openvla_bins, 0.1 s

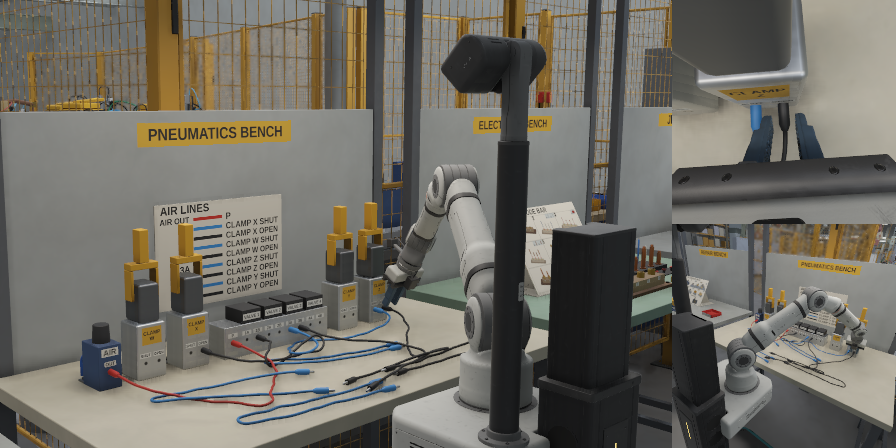R 155 219 2421, -34 81 49, 73 -10 68, 24. Base. Camera 633, 0 -99 -15

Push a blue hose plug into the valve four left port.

130 117 120 128 133 129 57 128 128 128
